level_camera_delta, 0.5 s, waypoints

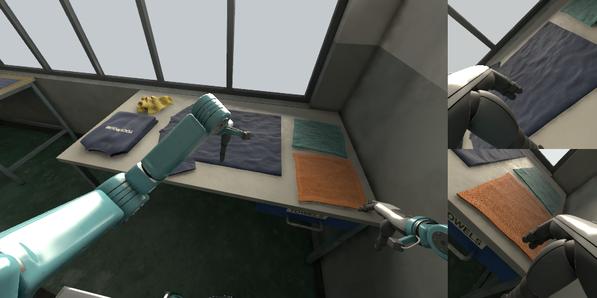R 453 549 208, 0 100 0, 17 0 98, 96, tips 15 -12 123, 21 106 124, 4 106 125. L 4 412 429, 0 100 0, -17 0 -98, 96, tips 15 12 123, 21 -106 124, 4 -106 125. Base. Head 10 45. Camera 1396, 0 71 71, 100 0 0

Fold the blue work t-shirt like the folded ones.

R499500501500500500500 L499500501500500500500 B628554500
